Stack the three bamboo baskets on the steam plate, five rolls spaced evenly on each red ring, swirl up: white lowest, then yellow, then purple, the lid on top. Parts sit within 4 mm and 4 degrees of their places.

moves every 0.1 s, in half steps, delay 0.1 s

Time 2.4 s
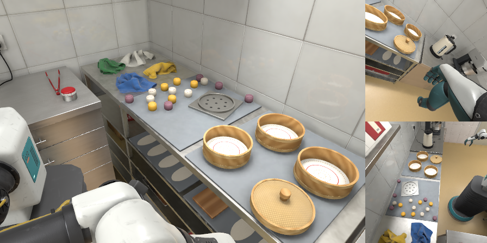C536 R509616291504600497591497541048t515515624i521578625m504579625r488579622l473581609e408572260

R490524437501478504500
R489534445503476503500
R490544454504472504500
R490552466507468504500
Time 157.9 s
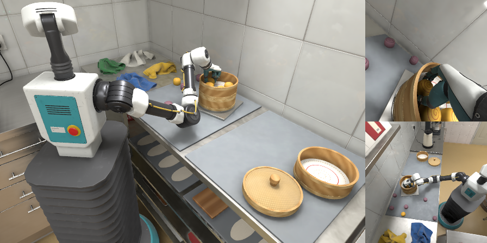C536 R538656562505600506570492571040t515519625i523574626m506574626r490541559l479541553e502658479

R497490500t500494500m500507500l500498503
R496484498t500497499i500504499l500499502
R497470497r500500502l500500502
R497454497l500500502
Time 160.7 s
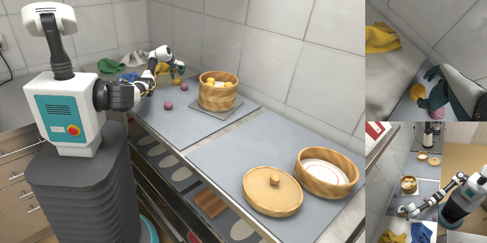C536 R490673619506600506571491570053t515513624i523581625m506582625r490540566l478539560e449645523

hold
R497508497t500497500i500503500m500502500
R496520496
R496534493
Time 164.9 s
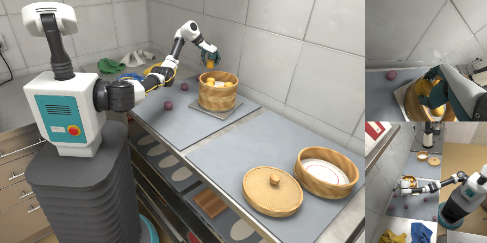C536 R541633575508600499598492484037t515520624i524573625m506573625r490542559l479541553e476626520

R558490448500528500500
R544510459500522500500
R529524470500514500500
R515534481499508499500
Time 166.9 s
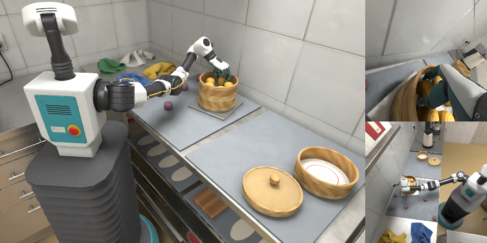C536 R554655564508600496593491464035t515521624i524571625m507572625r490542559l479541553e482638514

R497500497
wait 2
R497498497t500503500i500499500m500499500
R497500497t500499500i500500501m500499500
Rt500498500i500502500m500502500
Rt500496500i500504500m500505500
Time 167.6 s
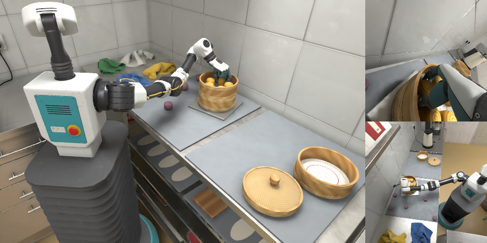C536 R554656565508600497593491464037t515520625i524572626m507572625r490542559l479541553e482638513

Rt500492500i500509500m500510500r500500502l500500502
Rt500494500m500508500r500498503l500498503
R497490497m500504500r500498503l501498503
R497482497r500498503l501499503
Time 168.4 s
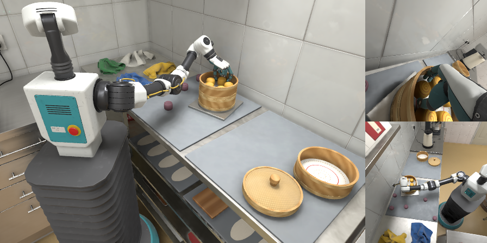C536 R554650564508600497593491464054t515512625i524581626m507581625r490540564l479539558e482633515

R497414497r500501501
R496434496r500501501
R496462496
R497482497
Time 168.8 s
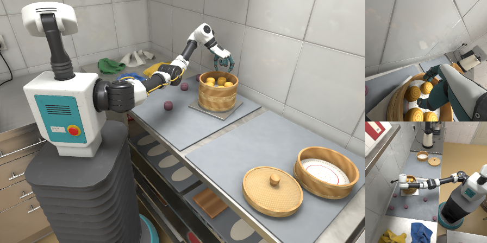C536 R554636565508600497593491464054t515512625i524581626m507581625r490540566l479539559e482624517

hold
hold
hold
R496496496
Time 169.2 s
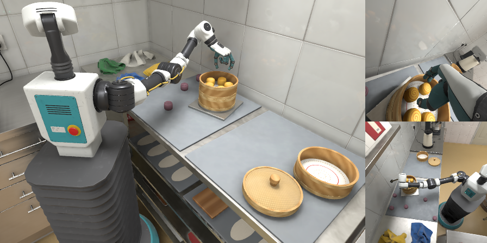C536 R554635565508600496593491464054t515512625i524581626m507581625r490540566l479539559e482622517

B494497496
B484493489
B472488481
R503492483503500500500 B463484474
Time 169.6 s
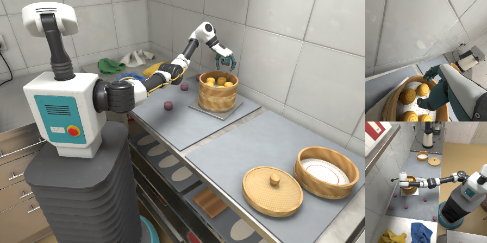C536 R559635556508600496592491462054t515512625i524581626m507581625r490540566l479539559e486623509

B457482471
B456482470
B458483472
B467486477
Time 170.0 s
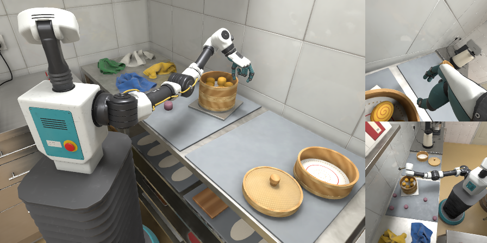C536 R574634520508600497588492454054t515512625i524581626m507581625r490540566l479539559e497623483

B476490483
B488495491
hold
hold
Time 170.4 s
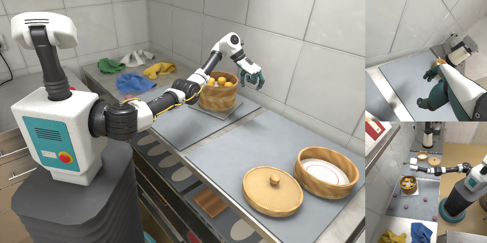C536 R578634508508600496587492451054t515512625i524581626m507581625r490540566l479539559e500622473

hold
R500498494
hold
hold
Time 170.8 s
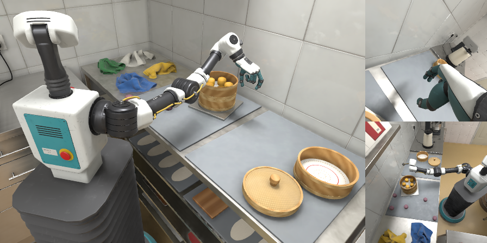C536 R578635510508600496587491451054t515512625i524581626m507581625r490540566l479539559e500623473

hold
hold
hold
hold
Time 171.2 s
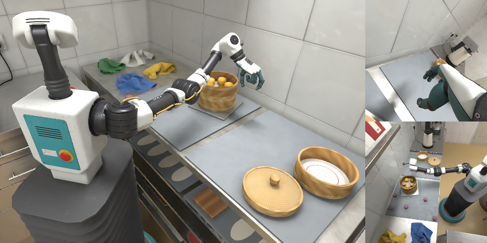C536 R578635510508600496587491451054t515512625i524581626m507581625r490540566l479539559e500623473

R486496505500494500500t500499500i500501500m500502500
R474496513501486499500
R467496520500474497500
R467496520499466496500
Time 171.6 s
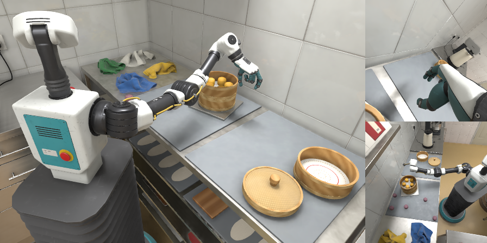C536 R576634512508600497590491456055t515512625i524582626m507583625r490540566l479539559e499625473

R468496519499460496500
R473496518502460496500
R474496516502460496500
R474496516502460496500
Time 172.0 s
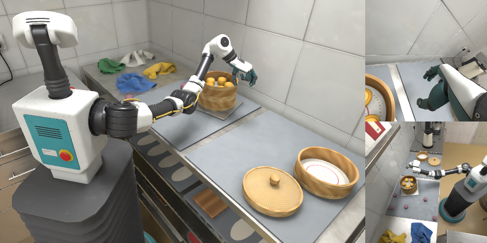C536 R570634516512599499597488481056t515512625i524582626m507583625r490540566l479539559e498635472

R474496516500458497500
R474496516500460497500
R474496516500460497500
R473496518502460496500
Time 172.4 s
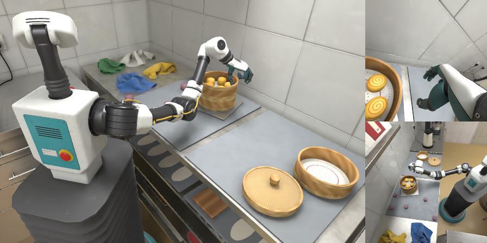C536 R565634520514599503598486512056t515512625i524582626m507583625r490540566l479539559e498643468

R474496516502460496500
R474496516502460496500
R474496516500460497500
R474496516500460497500
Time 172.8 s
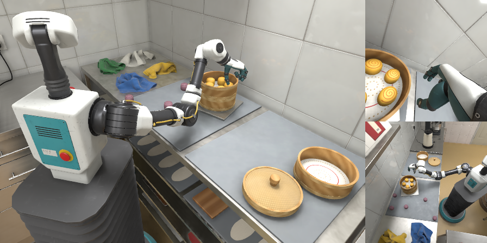C536 R561634524515599507591483537056t515512625i524582626m507583625r490540566l479539559e499648465

R474496516502460496500
R474496516502460496500
R474496516502460496500
R474496516500458497500
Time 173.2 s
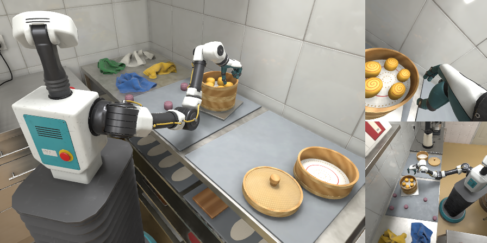C536 R556634528516598512577480560056t515512625i524582626m507583625r490540566l479539559e501650462

R474498516500458497500
R474496516502458496500
R474496516502460496500
R474498516502460496500
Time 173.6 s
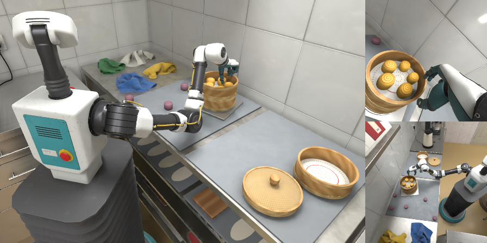C536 R552635532514598516557479580056t515512625i524582626m507583625r490540566l479539559e504651458

R474498516500460497500
R474498516500460497500
R475496518502460496500
R475498518502460496500
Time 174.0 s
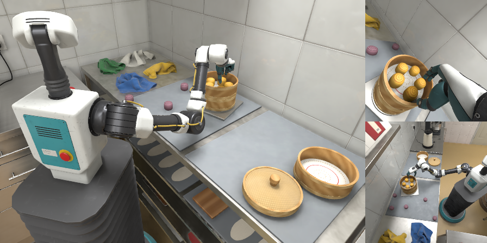C536 R548635535512597519536478591056t515512625i524582626m507583625r490540566l479539559e505650457

R475500518502460496500
R474500516500460497500
R474502516500460497500
R474502516500458497500
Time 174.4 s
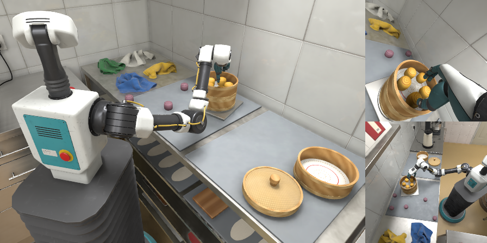C536 R543636539508597522506477597056t515512625i524582626m507583625r490540566l479539559e507648456

R477502516503460497500
R477502516502460496500
R477504516502460496500
R475506518500458497500
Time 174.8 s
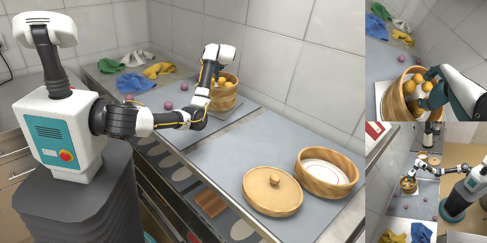C536 R539637543504597525479477595056t515512625i524582626m507583625r490540566l479539559e507645458

R477512516500458497500
R476514515502460496500
R480522511502468496500
R486528508500478497500
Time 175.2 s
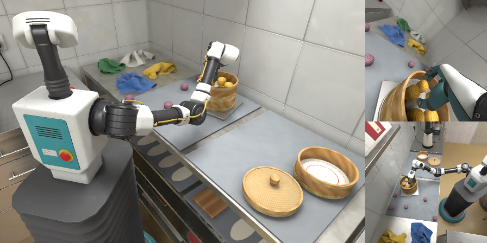C536 R535641546500597526455477586056t515512625i524582626m507583625r490540566l479539559e506641462

R491520503500488500500
R494508500
hold
R497498497
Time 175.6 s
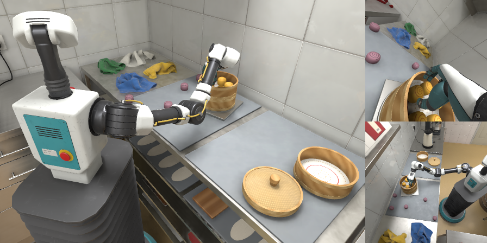C536 R534644547499597526450477584056t515512625i524582626m507583625r490540566l479539559e506641462

hold
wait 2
R499510499
R499524499499500499500
R499540499
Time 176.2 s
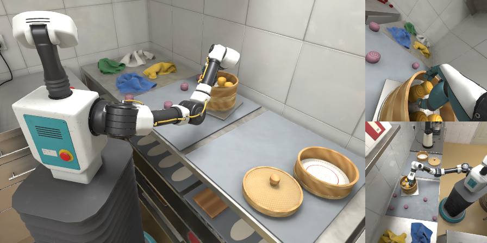C536 R534647547499597525450478584056t515512625i524582626m507583625r490540566l479539559e506642461

R497542500
R496536498
R497522497
R497510497
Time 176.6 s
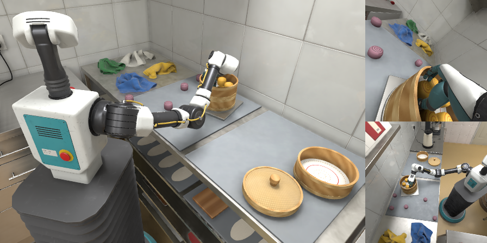C536 R534654547499597525450478584056t515512625i524582626m507583625r490540566l479539559e505646459

hold
hold
hold
R497498497t500505500i500495500m500495500
R497500497
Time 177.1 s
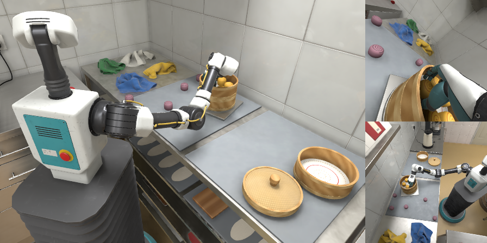C536 R534655547499597525450478584056t515512625i524582626m507583625r490540566l479539559e505647459

Rt500505500i500495500m500495500
Rt500504500i500494500m500495500
Rt500504500i500494500m500498500
Rt500499500i500493500m499500500
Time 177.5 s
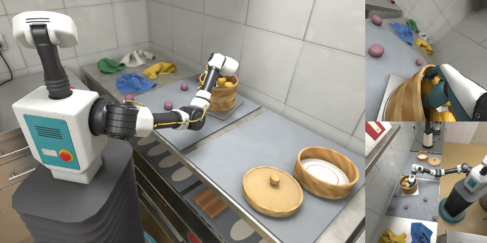C536 R534655547499597525450478584044t515516625i524574626m507577626r490540566l479539559e505647459

Rt500502499i499498499m500498499
Rt501507499i499497499m500496499r500500498l500500499
Rt501509499r500500497l501500497
hold
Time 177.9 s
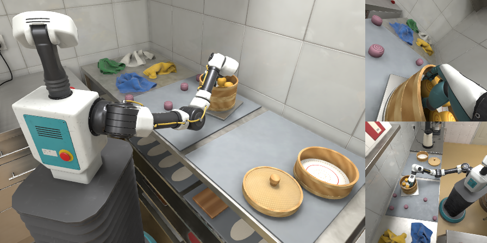C536 R534655547499597525450478584042t515517624i524572625m506576625r490540564l479539558e505647459

R496492498t500507499r500500497l501500497
R496488498r500500497
R495484491i500497499l500501498
R495484486m500497499r500501498
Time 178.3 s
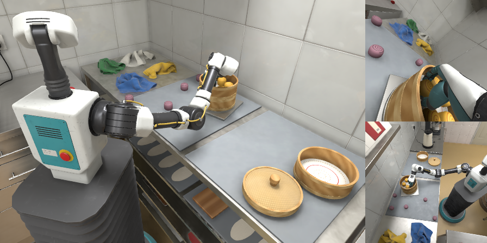C536 R534654547499597525450478584041t515518624i524572625m506576625r491540561l479539555e506647459

hold
R496492493501498499500t500505500r499501498l500501499
hold
R496496498
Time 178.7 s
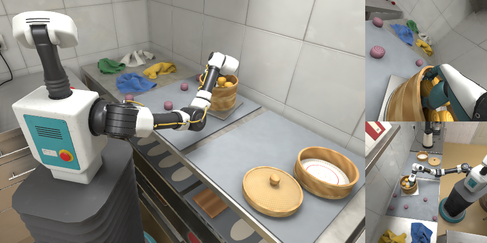C536 R534653545499597525449478583040t515518624i524572625m506575625r490541559l479541554e506647458

hold
R496498498t500506499i500496500m500496500r500501499
R494502497
R493506496
R496506496
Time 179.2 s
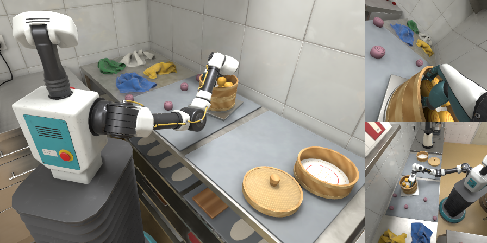C536 R534654545499597525449478583039t515519624i524571625m507574625r490542558l479541553e506648457

R497504497
R497500497
hold
hold
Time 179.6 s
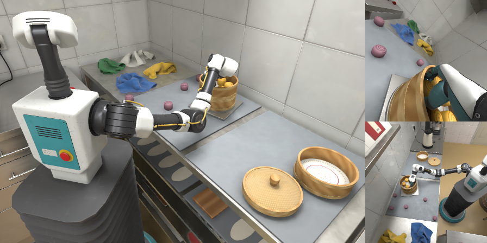C536 R533655545499597525449478583038t515519624i524570625m507574625r490542558l479541553e506649457

hold
R496498498t500503500i500499500m500499500
R496500498t500499500i500501500m500501500
Rt500498500i500502500m500502500
